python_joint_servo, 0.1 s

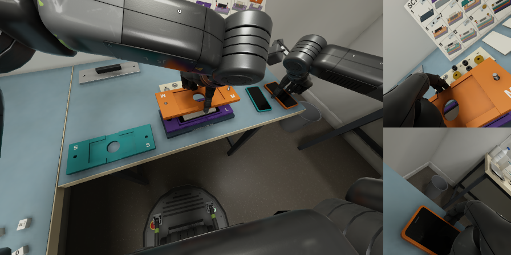R joints 125 73 -117 107 60 -96 111, 485 -492 14, 0 -1 -100, 19 -98 1, 65, tips 15 5 124, 23 84 125, 6 85 125, -10 43 56, -22 42 51. L joints 128 -5 -95 99 -100 96 -69, 441 -108 108, 2 5 -100, -98 -18 -2, 90, tips 15 6 124, 24 -98 125, 6 -99 125, -10 -43 56, -22 -42 51. Torso joints 145. Base. Camera 177 -18 402, 47 -13 -87, -20 -98 4
right.servo_j([2.188, 1.270, -2.047, 1.859, 1.040, -1.684, 1.939])
right.gripper.move(0.065)
right.move_thumb(0.015, 0.005, 0.124)
right.move_index(0.023, 0.084, 0.125)
right.move_middle(0.006, 0.085, 0.125)
right.move_ring(-0.010, 0.043, 0.056)
right.move_little(-0.022, 0.042, 0.051)
left.servo_j([2.242, -0.080, -1.664, 1.734, -1.752, 1.676, -1.196])
left.gripper.move(0.090)
left.move_thumb(0.015, 0.006, 0.124)
left.move_index(0.024, -0.098, 0.125)
left.move_middle(0.006, -0.099, 0.125)
left.move_ring(-0.010, -0.043, 0.056)
left.move_little(-0.022, -0.042, 0.051)
torso.move(0.145)
base.move(0.000, 0.000, 0.000)

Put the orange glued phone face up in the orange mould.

right.servo_j([2.207, 1.270, -2.066, 1.863, 1.039, -1.685, 1.942])
right.gripper.move(0.050)
right.move_thumb(0.016, 0.028, 0.122)
right.move_index(0.023, 0.075, 0.125)
right.move_middle(0.006, 0.075, 0.123)
right.move_ring(-0.010, 0.043, 0.055)
right.move_little(-0.021, 0.041, 0.051)
left.servo_j([2.151, -0.091, -1.676, 1.756, -1.839, 1.699, -1.155])
left.gripper.move(0.074)
left.move_thumb(0.017, -0.006, 0.126)
left.move_index(0.023, -0.089, 0.126)
left.move_middle(0.006, -0.095, 0.125)
left.move_ring(-0.010, -0.042, 0.056)
left.move_little(-0.021, -0.042, 0.051)
torso.move(0.144)
